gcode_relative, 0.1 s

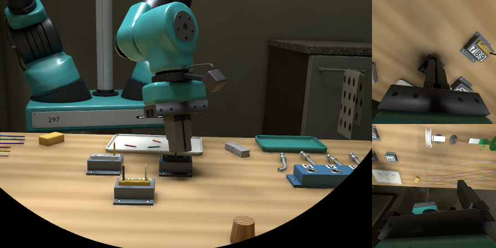R 643 -309 1145, 0 0 -100, 0 -100 0, 94. L 733 61 873, 25 7 -96, 23 -97 -1, 2. Camera 1346 -107 1067, -93 27 -24, 27 96 3

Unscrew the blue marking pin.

T2 G91 G1 X-0.4 Y0.6 Z0.0 A-0.2 B-0.1 C4.1 S0.2
